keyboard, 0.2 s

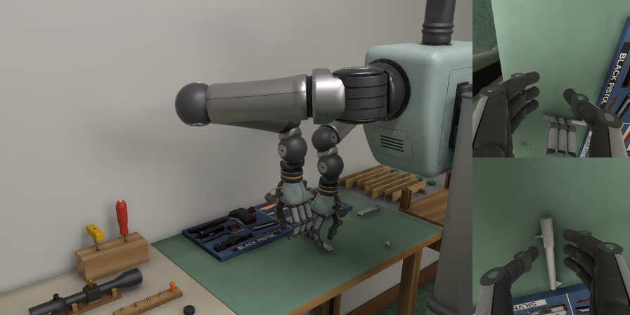R 268 698 1309, -4 100 -1, -89 -4 -45, 34, tips 0 -27 145, 23 25 147, 0 25 147, -23 25 147. L 148 603 1180, 0 100 0, -61 0 79, 34, tips 0 27 145, 23 -25 147, 0 -24 147, -23 -25 147. Base. Camera 739, 0 32 95, 100 0 0

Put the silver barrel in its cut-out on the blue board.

R> d1 f3
